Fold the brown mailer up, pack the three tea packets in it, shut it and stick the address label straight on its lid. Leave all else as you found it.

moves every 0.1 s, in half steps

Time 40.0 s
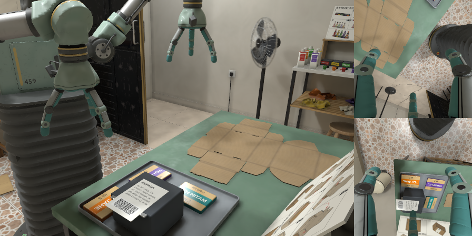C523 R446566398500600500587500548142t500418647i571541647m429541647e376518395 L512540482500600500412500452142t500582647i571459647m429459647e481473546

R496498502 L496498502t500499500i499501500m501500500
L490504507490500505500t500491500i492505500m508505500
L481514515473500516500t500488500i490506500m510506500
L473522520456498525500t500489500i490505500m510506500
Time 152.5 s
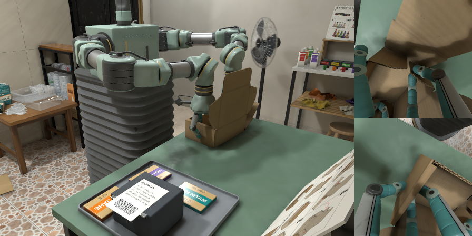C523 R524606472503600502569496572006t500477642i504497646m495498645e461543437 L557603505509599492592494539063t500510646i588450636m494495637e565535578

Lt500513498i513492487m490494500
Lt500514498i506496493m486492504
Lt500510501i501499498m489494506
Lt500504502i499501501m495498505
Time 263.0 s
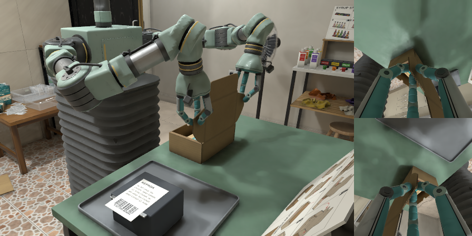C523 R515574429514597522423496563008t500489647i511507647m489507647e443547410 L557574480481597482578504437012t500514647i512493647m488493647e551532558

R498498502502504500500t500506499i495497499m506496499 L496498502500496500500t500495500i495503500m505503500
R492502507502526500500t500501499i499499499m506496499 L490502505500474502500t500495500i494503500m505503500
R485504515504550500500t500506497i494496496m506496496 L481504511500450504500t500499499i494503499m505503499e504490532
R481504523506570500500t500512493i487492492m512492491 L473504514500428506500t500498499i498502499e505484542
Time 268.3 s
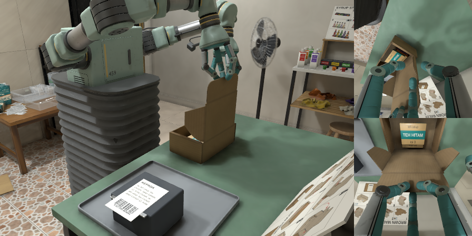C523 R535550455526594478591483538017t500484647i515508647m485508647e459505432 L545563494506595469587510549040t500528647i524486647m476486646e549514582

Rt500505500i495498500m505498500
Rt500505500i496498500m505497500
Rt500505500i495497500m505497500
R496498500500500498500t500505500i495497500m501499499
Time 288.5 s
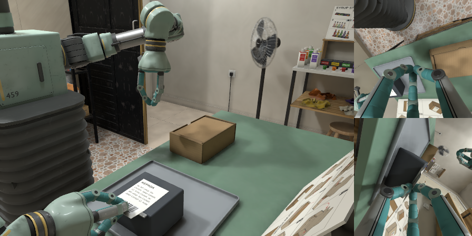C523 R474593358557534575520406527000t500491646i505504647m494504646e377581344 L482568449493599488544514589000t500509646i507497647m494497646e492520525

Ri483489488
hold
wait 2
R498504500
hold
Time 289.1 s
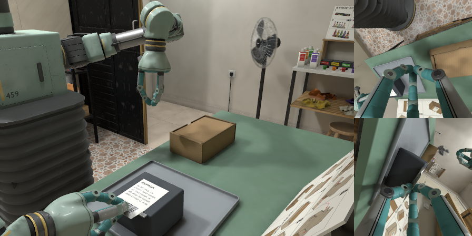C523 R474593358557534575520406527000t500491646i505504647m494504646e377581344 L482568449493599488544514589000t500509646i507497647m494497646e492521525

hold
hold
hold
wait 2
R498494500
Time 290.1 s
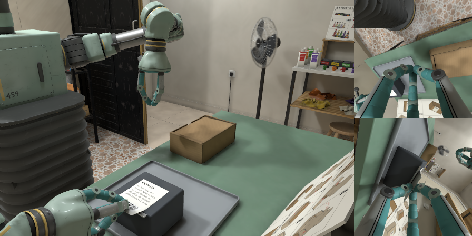C523 R474591358556534575521406527000t500491646i505503647m494503646e377580343 L482568449493599488544514589000t500509646i507497647m494497646e492521525

R496466500
R496462502502500498500
R498458502504500496500
R498456502508500495500
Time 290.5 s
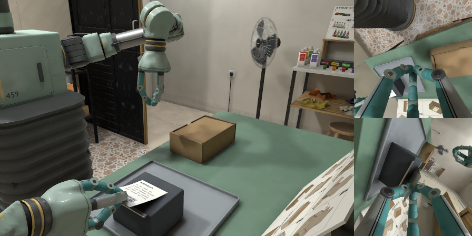C523 R474586358557533575520406527000t500491646i505503647m494503646e377578342 L482568448493599488544514589000t500509646i507497647m494497646e492520525

R496452500510500493500
R494448498515500489500
R494444498517502487500
R501444516517516487500
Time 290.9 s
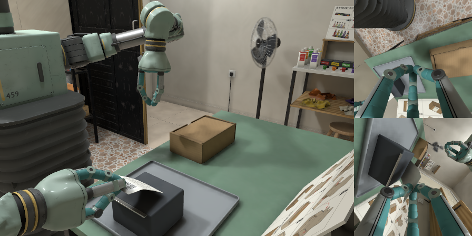C523 R473578358558525577515403520000t500491646i505503647m494503646e376577342 L482568448493599488544514589000t500509646i507497647m494497646e492520525

R508448541513532491500e452534497
R518456567506550496500e438542496
R523462586502560500500e438528490
R525470590500562502500e453510487
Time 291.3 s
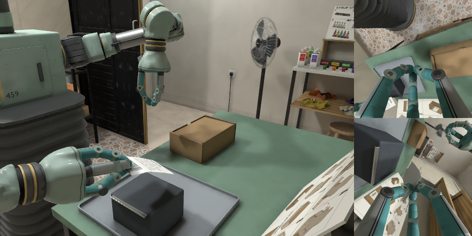C523 R476572363571521567516402513000t500491646i505503647m494503646e368582341 L482568448493599488544514589000t500509646i507497647m494497646e492520525

R521474587500556500500e475500490
R519478581500550500500e502512506
R519482579500548498500e532538534 Lt500496499
R525488584500552500500e562564564
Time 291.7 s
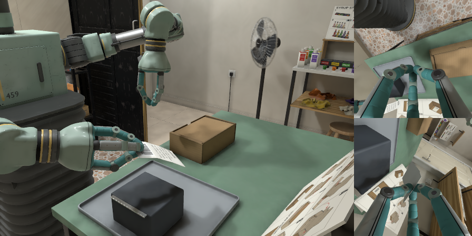C523 R481569377589524540522403508000t500491646i505503647m494503646e366584341 L482568449493599488544514589000t500509647i507497647m494497646e492521525

R529490586500558502500e588576594 Lt500496498
R534494592500568502500
R538500599500576502500
R541508607500584502500
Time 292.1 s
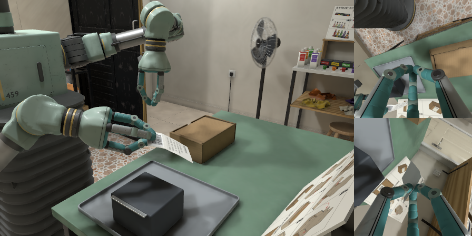C523 R487570391596526510526403502000t500491646i505503647m494503646e381597358 L482568449493599488544514589000t500508646i507497647m494497647e492520525

R543514611500586504500
R534512596500574504500
R518506565498550504500
hold
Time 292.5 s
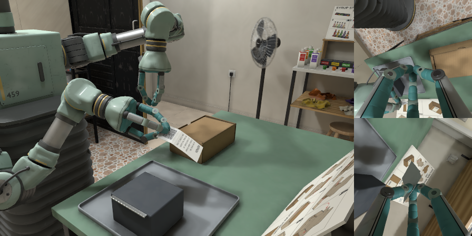C523 R493572405592527472526404492000t500491646i505503647m494503646e400605391 L483568449493599488544514589000t500508646i507497647m494497647e492520525

hold
R498500502500504500500
hold
hold
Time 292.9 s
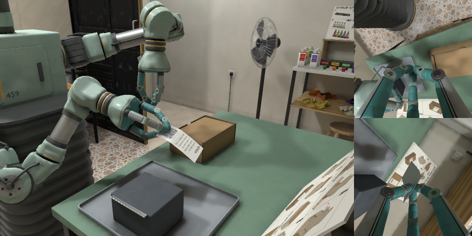C523 R493572406591528468526404491000t500491646i505503647m494503646e401605395 L482568448493599488544514589000t500508646i507497647m494497647e492520524

R498496502
B499502499
B497507497
B495515493
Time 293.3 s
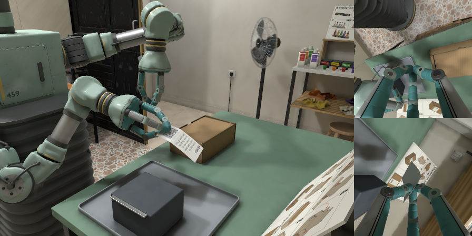C523 R493572407590528468526404491000t500491646i505503647m494503646e401605396 L482568449493599488545514588000t500508646i507497647m494497647e492520525

B492523489
B488531486
B486539483
B484545480
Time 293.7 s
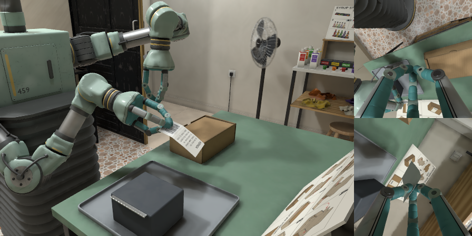C523 R495572414589528464526404490000t500491646i505503647m494503646e402605408 L486568457493599488548514587000t500508646i507497647m494497647e499520533

B482551477
B480555475
B479560473
B478563472
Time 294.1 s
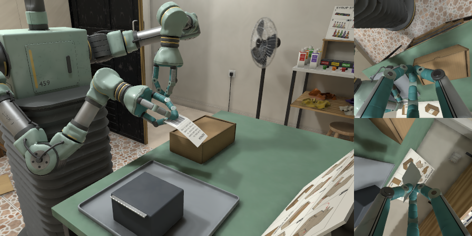C523 R498572429586528458525404488000t500491646i505503647m494503646e405605428 L492568472492599489554514583000t500508646i507497647m494497647e511520547

B477565471
B477566470
B477566470
B477565471
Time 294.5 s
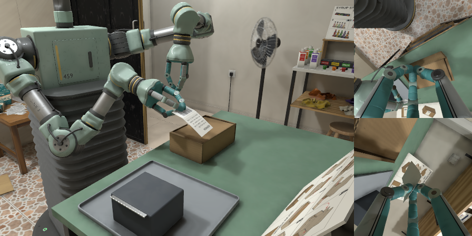C523 R504572445582528450524404486000t500491646i505503647m494503646e411605453 L502568489491599489561514578000t500508646i507497647m494497647e527520561

B478563472
B479560473
B480555475
B482550477
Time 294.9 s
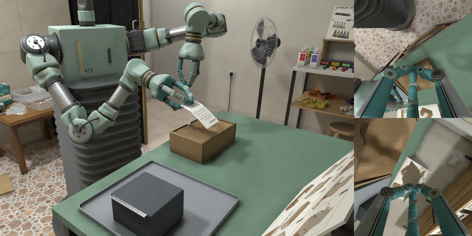C523 R510572458578528444523404484000t500491646i505503647m494503646e418605475 L511568502490599490567514573000t500508646i507497647m494497647e542520574

B484545480
B486538483
B488531486
B491523489
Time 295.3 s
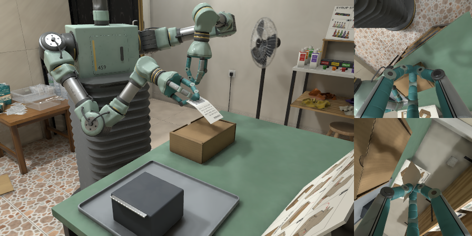C523 R515572469575528440522404483000t500491646i505503647m494503646e424605489 L518568512489599491571514569000t500508646i507497647m494497647e553520581

B495515493
B498507497
Lm504502498
hold
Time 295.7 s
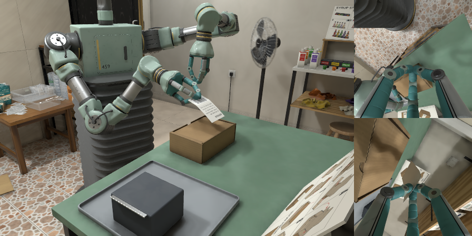C523 R516572471574528439521404482000t500491646i505503647m494503646e425605492 L521568515489599491572514568000t500508646i507497647m494497647e556520582

hold
Lt500497498
hold
hold
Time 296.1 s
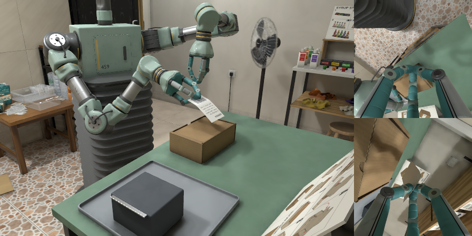C523 R516572471574528439521404482000t500491646i505503647m494503646e426605492 L520568515489599491572514568000t500508646i507497647m494497647e556520583

hold
hold
R496502500 L514500467502492498500
R498506500 L532502434504482496500
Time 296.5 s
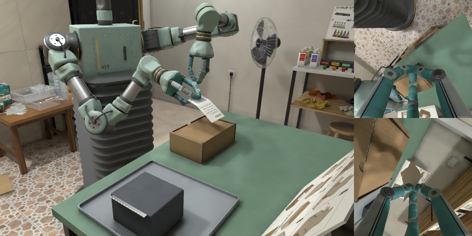C523 R516572471574528439521404482000t500491646i505503647m494503646e426605492 L521568514490599491572514569000t500509646i507497646m494497647e555520582

R498510500 L546506407506476494500
R498512498 L551508393508472493500
R496512498 L553508391508470493500
R496512498500502500500 L553508391508470493500
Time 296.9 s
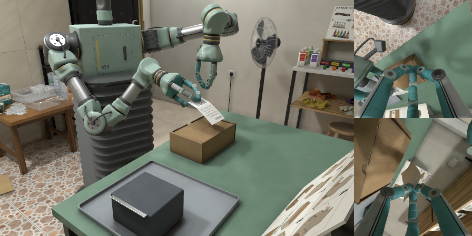C523 R517574471574528439521404482000t500491646i505503647m494503646e424606492 L529570498493600494562509578000t500509646i507497646m494497647e552519569

R496512500 L553508391506470492500
R498512500 L553506391507472490500
R498512500 L555506391507472490500
R498512498 L551506395506472492500
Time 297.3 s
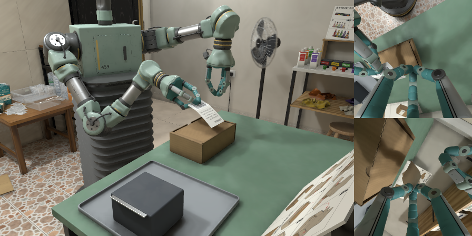C523 R517577471573528438521404482000t500491646i505503647m494503646e423607492 L538571481497600498549503587000t500509646i507497646m494497647e546519552

L535504424504480494500t500496499
L519502457502488496500
hold
hold
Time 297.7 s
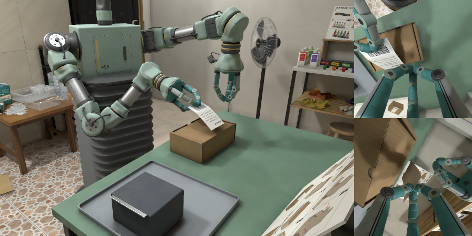C523 R516578470573528438521404482000t500491646i505503647m494503646e423607492 L543572472499600501541500591000t500508647i507497647m494496647e540519542

hold
R498498500500500498500
R496498500
hold
